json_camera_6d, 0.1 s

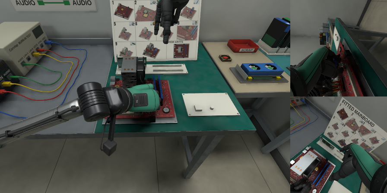R 49 -194 450, -14 82 55, -19 -57 80, 67, tips 15 -8 124, 15 103 125, 6 44 74, -10 41 66, -21 39 60. L 7 25 479, 3 3 100, -100 7 2, 9, tips 15 -30 124, 15 -64 125, 7 -44 74, -10 -40 66, -21 -39 59. Base. Camera 401, 1 -70 -72
{"right": {"position": [0.049, -0.194, 0.450], "rotation": [-0.971, -0.008, -0.239, -0.191, -0.570, 0.799], "gripper": 0.067, "thumb": [0.015, -0.008, 0.124], "index": [0.015, 0.103, 0.125], "middle": [0.006, 0.044, 0.074], "ring": [-0.010, 0.041, 0.066], "little": [-0.021, 0.039, 0.060]}, "left": {"position": [0.007, 0.025, 0.479], "rotation": [0.074, 0.997, -0.036, -0.997, 0.075, 0.022], "gripper": 0.009, "thumb": [0.015, -0.030, 0.124], "index": [0.015, -0.064, 0.125], "middle": [0.007, -0.044, 0.074], "ring": [-0.010, -0.040, 0.066], "little": [-0.021, -0.039, 0.059]}, "base": [0.000, 0.000, 0.000]}

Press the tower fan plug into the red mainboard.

{"right": {"position": [0.049, -0.194, 0.450], "rotation": [-0.971, -0.008, -0.239, -0.191, -0.570, 0.799], "gripper": 0.067, "thumb": [0.015, -0.009, 0.124], "index": [0.015, 0.103, 0.125], "middle": [0.006, 0.044, 0.074], "ring": [-0.010, 0.041, 0.065], "little": [-0.022, 0.039, 0.059]}, "left": {"position": [0.007, 0.023, 0.476], "rotation": [0.084, 0.996, -0.035, -0.996, 0.084, 0.001], "gripper": 0.009, "thumb": [0.015, -0.029, 0.124], "index": [0.015, -0.065, 0.125], "middle": [0.007, -0.043, 0.074], "ring": [-0.010, -0.040, 0.066], "little": [-0.021, -0.039, 0.059]}, "base": [0.000, 0.000, 0.000]}
